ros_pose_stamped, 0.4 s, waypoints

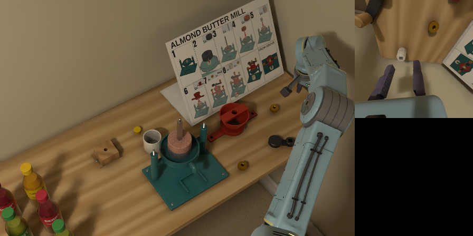R 477 -534 933, 5 -13 -99, 92 39 0, 41. Base. Camera -136 358 2062, 51 -35 -79, -55 -83 1
pose: {position: {x: 0.4773, y: -0.5340, z: 0.9328}, orientation: {x: 0.552, y: 0.831, z: -0.040, w: 0.057}}
gripper: {position: 0.0410}
base: {forward: 0.0000, left: 0.0000, turn_left: 0.000}

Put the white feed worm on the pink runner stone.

pose: {position: {x: 0.4707, y: -0.5829, z: 0.8757}, orientation: {x: 0.586, y: 0.801, z: -0.074, w: 0.102}}
base: {forward: 0.0000, left: 0.0002, turn_left: 0.000}
